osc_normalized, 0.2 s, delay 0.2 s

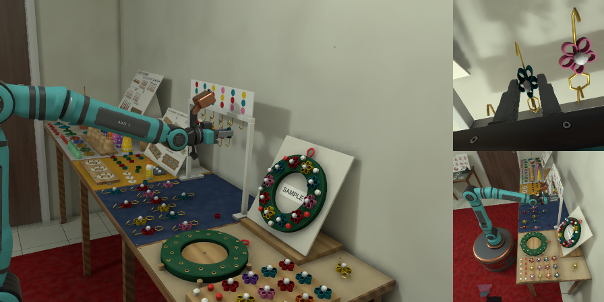R 854 -8 301, 100 0 2, 0 100 1, 26. Base. Camera 91 -1139 601, 54 80 -26, 84 -54 6

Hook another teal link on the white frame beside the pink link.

[0.007, 0.002, -0.032, 0.000, 0.000, 0.000, 0.60, 0.000, 0.000, 0.000]
